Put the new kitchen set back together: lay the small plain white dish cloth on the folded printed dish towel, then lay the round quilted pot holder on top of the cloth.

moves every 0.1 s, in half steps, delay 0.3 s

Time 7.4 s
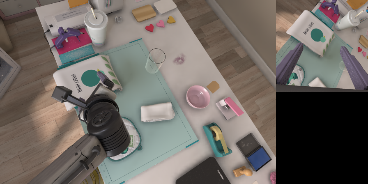C569 R482622296475576560555461573080e447561208

hold
R509508501499510502500
R524518503501524503500
R544532505500544504500
R561548506500562507500
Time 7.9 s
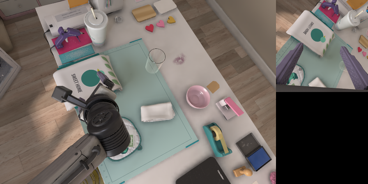C569 R482622296475576560556461573080e447561208

R570558504501572510500
R573558501503576511500
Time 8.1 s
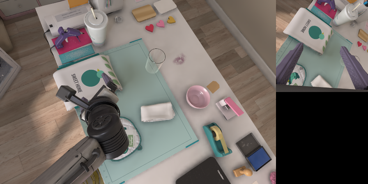C569 R486625297482576563565462565080e447561207

R573560501506578510500
R572564503508576510500
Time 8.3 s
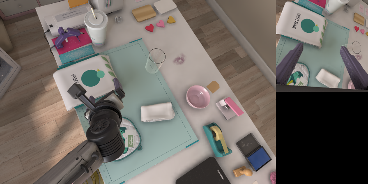C569 R493631297496575565581464547080e447561207

R571566502513576510500
R570568499516576509500
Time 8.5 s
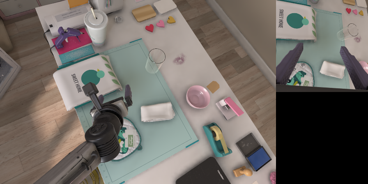C569 R501637297511575565592468521080e447562208

R570570499518574506500
R568572498520574505500
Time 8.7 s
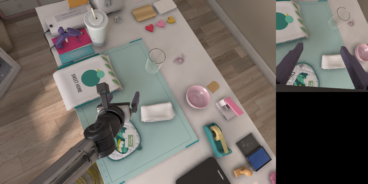C569 R509644298527573563595471492080e449562210

R568576496522574502500
R568578496524574498500
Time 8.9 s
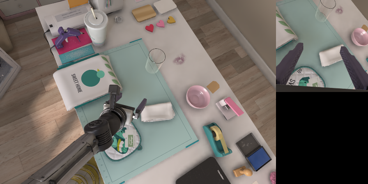C569 R517652298542571557590476464080e453563215

R566580495525572496500
R564580494524572495500
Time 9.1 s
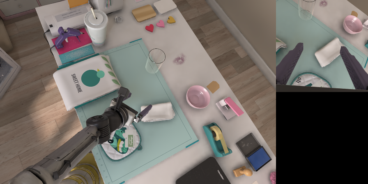C569 R525660297556567548576482438080e458566223

R554570495519562495500
R540554496515546495500
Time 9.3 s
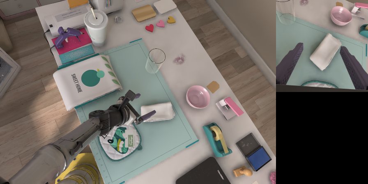C569 R532669297568563537556488418080e462572232

R523532497509528496500
R509514501
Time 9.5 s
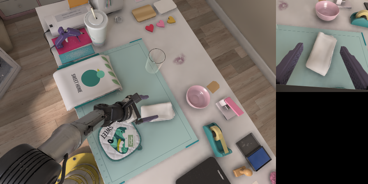C569 R539678296577559523532495405080e467579243

hold
hold
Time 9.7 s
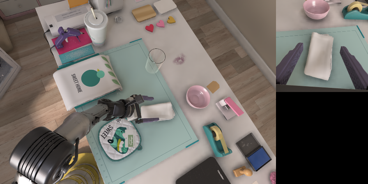C569 R543683295581557513517499401080e471586251

R500500500
R508512502
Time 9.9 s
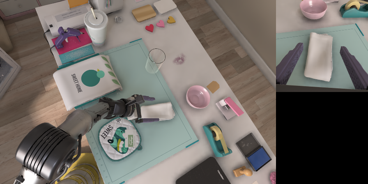C569 R543684296582556512515500401080e471588253

R519528504
R527544505
R532556505
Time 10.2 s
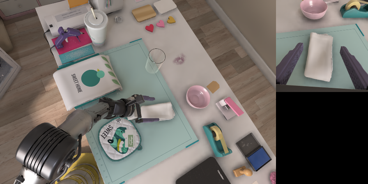C569 R544684296582556512515500401080e471588253

R525560505
R515554502
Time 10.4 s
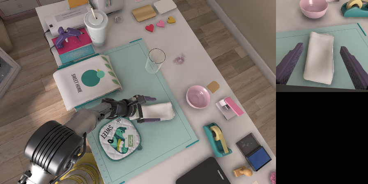C569 R546688296582556512515499401080e473590254

R508546502e520532521
R505536503
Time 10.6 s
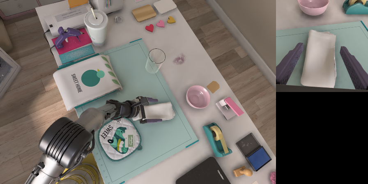C569 R550694297582556512515499401080e477595257

R502524501
R500514500
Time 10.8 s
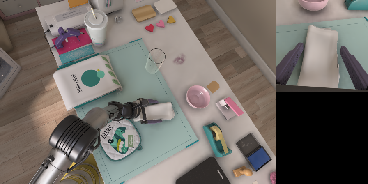C569 R551700297582556512515499401080e479600259

R500508500
R503506499502500501490
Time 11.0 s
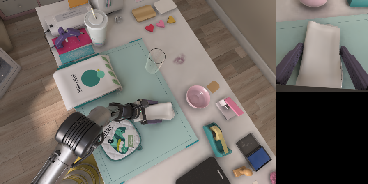C569 R552704297582556512515499401080e481603261

R503504499502500501490
R503504499500500500490
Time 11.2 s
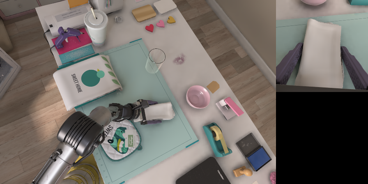C569 R552705297582556512515499401080e482604262

R504504500500500500490
R504504500499500502490
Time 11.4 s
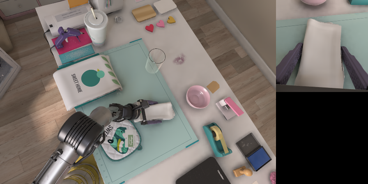C569 R552705297582556513515500401073e482605262

R503504499499500502490
R503504499500500500490
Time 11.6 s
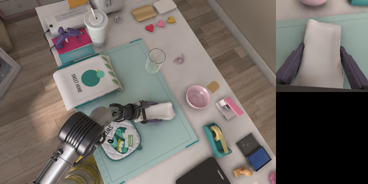C569 R552705297582556512515500401070e482605262

R503504499500500500490
R501504498499500502490
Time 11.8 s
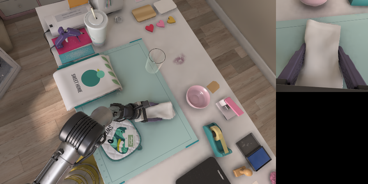C569 R553705298582556512515500401058e482605262

R499504497499500502490
R499504497500500500490
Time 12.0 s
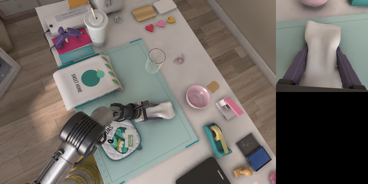C569 R553705298582556512515500401049e483605262

R499504497500500500490
R500504500499500502490
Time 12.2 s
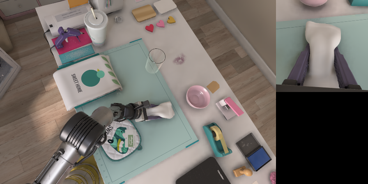C569 R553705298582556512515500401039e483605262

hold
hold
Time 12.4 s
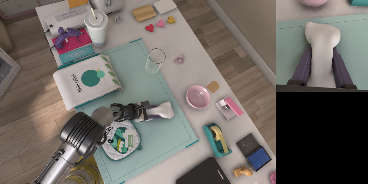C569 R553705297582556513515500401032e483605262

R499486497
R499466497
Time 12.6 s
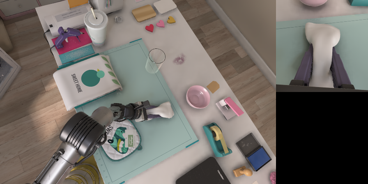C569 R553705298582556512515500401028e483605262

R497440501
R491422507
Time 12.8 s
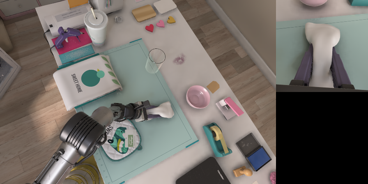C569 R553705297582556512515500401028e483605262

R475418511500496500500
R459422518500492500500
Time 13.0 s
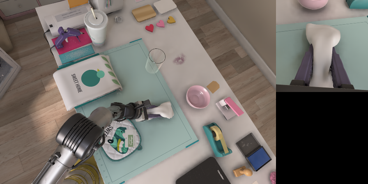C569 R553700297582557512515500401028e482602260

R446434524500490500500
R441446526500488500500
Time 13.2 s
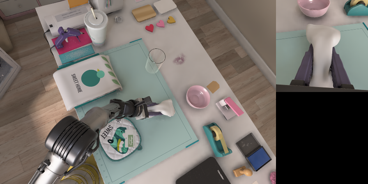C569 R552691298582556513516500401028e479596258

R450460522500490500505
R466474515500494500500
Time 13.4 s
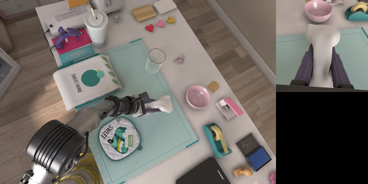C569 R546682300581556516519500402027e474589254

R482488508
hold
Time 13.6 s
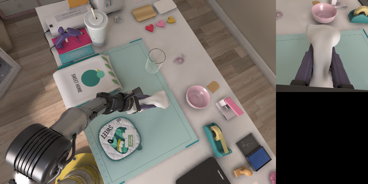C569 R540677303580556519524500403027e469585252

hold
hold
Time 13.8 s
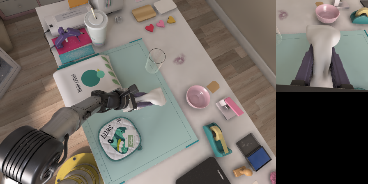C569 R537675304580556521525500403027e466583251

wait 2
R481498509500496500500
R457498519500492500500
R433500528500486500500
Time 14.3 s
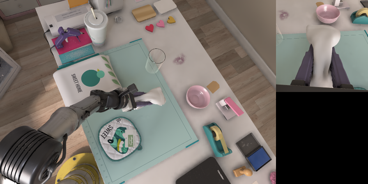C569 R536675304580556521525500403027e466582251

R414500535499484502500
R404498541499482502505
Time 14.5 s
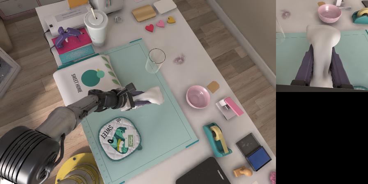C569 R533674306580556522527500404026e465582251

R403498543500482500500
R403498543500482500500
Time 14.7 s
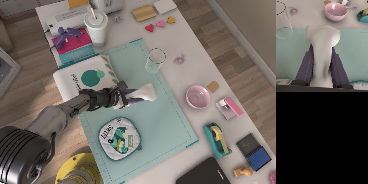C569 R525675309578556527533500405026e462581251

R401498542499480502500
R401498542499480502500
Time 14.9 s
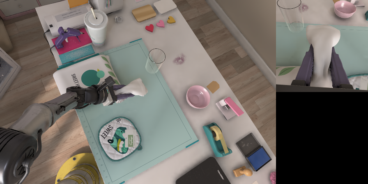C569 R514674314576557532539500408025e456581251

R401498542502482501505
R403500543502482501500
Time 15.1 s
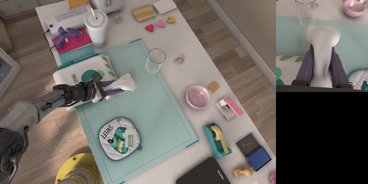C569 R503674319574557537545499411025e451580252

R407504540499482502500
R418518533499484502500
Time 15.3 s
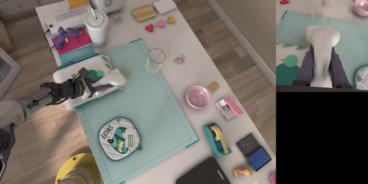C569 R492674323571557542551499414024e446580252

R435534527500486500500
R459546518500490500505
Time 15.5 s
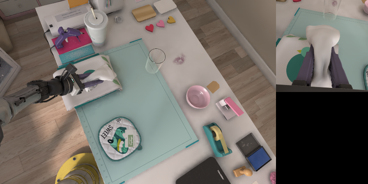C569 R481674328568557547557500418024e442581253

R479550508
R494546503
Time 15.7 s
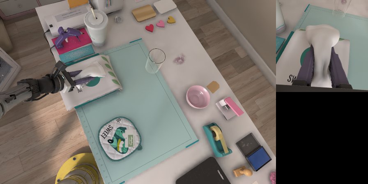C569 R473677331565557550561500421024e438582255

R499538502500498500540e496520526
R500522500500498500540
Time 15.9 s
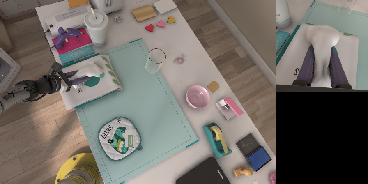C569 R469682333564557551563500422023e435585258

R500508500500500500540
R500500500502500501532
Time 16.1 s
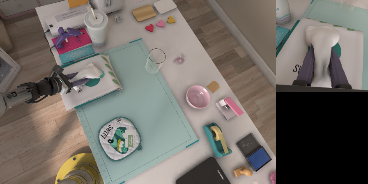C569 R469687333564557552563500423027e434589261

hold
hold
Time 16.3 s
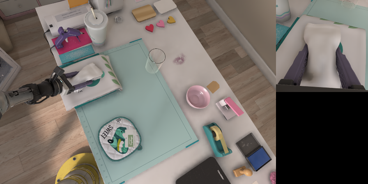C569 R469688333563557552564499423056e434590263

hold
hold
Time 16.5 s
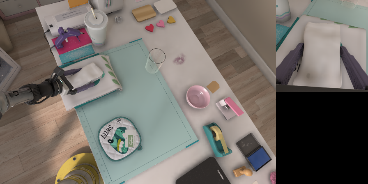C569 R469688333563557552564500423080e434590263

R496482495
R489460491
R485438486
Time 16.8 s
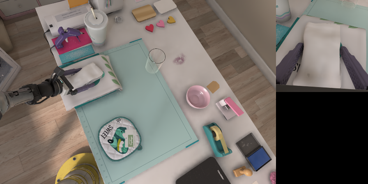C569 R469688333563557552564500423080e434590263

R488428477498502499500
R506436457497508501500
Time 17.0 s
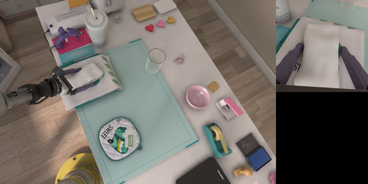C569 R468685332563557553564500423080e434589262

R526454436499512502500
R546478422499516502500
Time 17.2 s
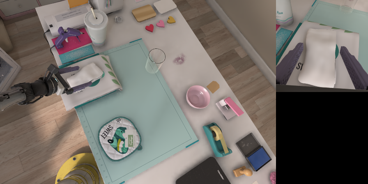C569 R466678330563557553564500423080e434584257

R559498416499520502500
R561510415499520502500
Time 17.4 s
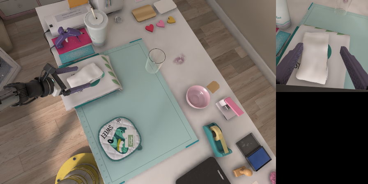C569 R468672325565558550561500421080e434579251

R560518417499518502500
R560528417499516502500
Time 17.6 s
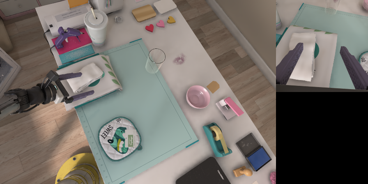C569 R473670316567559545556500417080e436575245

R558534418497514501500
R556538421497514501500
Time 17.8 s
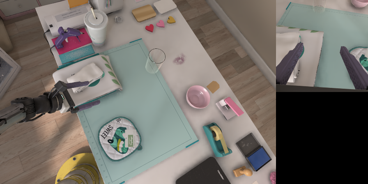C569 R480671306570559540550501413080e439574241

R552538426499512502500
R542532441499510502500
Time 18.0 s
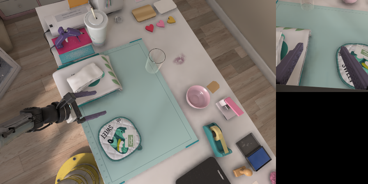C569 R487675297571560536545501411080e442574239

R529522459
R515512479500504500500
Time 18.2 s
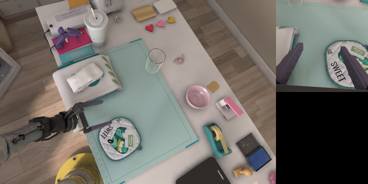C569 R493679289573561532540500409080e444575238

R504504493
hold
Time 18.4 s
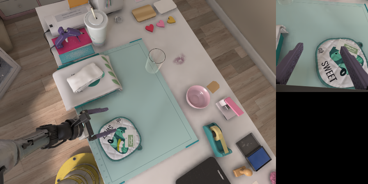C569 R497682283573561530538500407080e447576237

hold
R503514502
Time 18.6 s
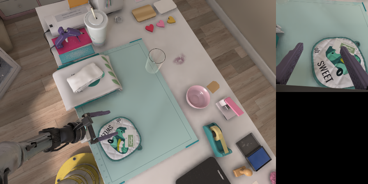C569 R498683281574561529537500407080e448577237

R505530503
R508548502
R510558503500498500500e512550528
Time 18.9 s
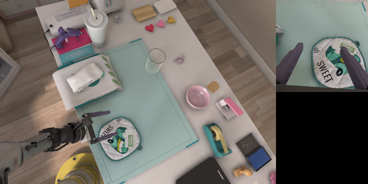C569 R498684281574561529537500407080e448577237

R508560502e509554517
R503552502e506550513
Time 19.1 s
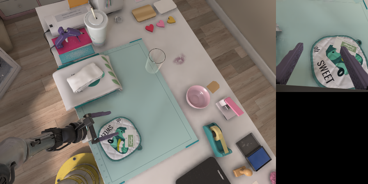C569 R499688281574561529537500407080e449579240

R500544500e502540508
R500534500e502534501
